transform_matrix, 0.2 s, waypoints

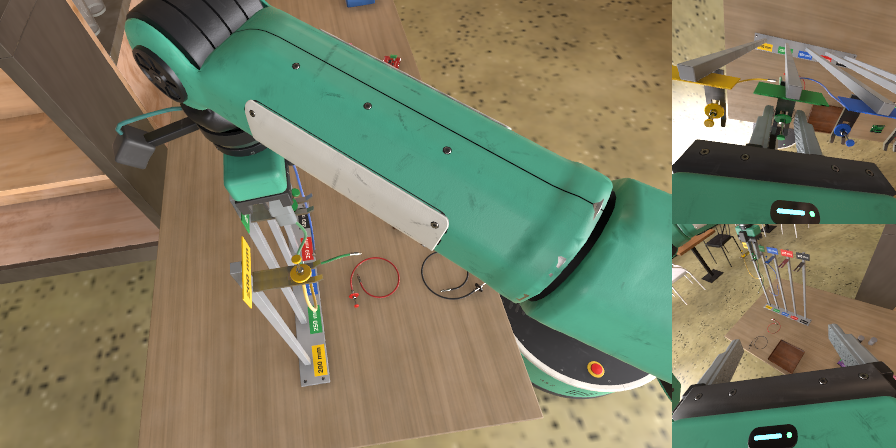R 573 -74 668, 21 83 -52, 97 -25 -1, 110. L 610 567 462, -4 -4 -100, 61 -79 1, 27. Camera 416 732 829, 30 -39 -87, -87 -49 -8
right matrix: 0.136 0.969 0.205 0.573 0.506 -0.246 0.827 -0.074 0.852 -0.009 -0.524 0.668; gripper: 0.110
left matrix: 0.788 0.615 -0.043 0.610 0.613 -0.789 -0.042 0.567 -0.060 0.006 -0.998 0.462; gripper: 0.027

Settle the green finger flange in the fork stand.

right matrix: 0.135 0.969 0.206 0.573 0.505 -0.246 0.827 -0.074 0.852 -0.008 -0.523 0.668
left matrix: 0.788 0.615 -0.043 0.608 0.613 -0.789 -0.042 0.566 -0.060 0.006 -0.998 0.464; gripper: 0.024
